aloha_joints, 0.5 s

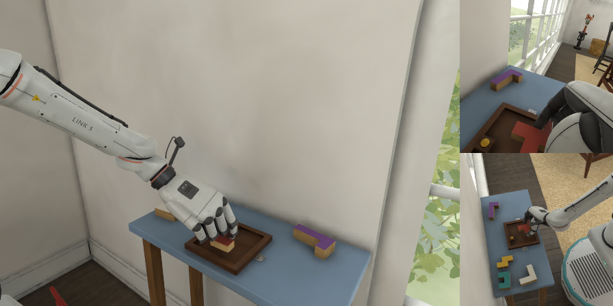R joints 7 -4 133 -74 53 126, 529 -186 61, 39 -7 -92, -12 -99 3, 31, tips 21 30 176, 21 103 178, 9 63 96, -14 59 85, -31 58 77. Torso joints 372. Camera -11 -526 485, 83 47 -32, 49 -87 -1
[0.114, -0.066, 2.318, -1.296, 0.926, 2.203, 0.23, 0.021, 0.030, 0.176, 0.021, 0.103, 0.178, 0.009, 0.063, 0.096, -0.014, 0.059, 0.085, -0.031, 0.058, 0.077, 0.372]

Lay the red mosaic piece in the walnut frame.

[0.105, -0.038, 2.318, -1.294, 0.930, 2.238, 0.12, 0.022, 0.034, 0.176, 0.022, 0.100, 0.177, 0.009, 0.063, 0.095, -0.014, 0.058, 0.086, -0.030, 0.057, 0.077, 0.372]
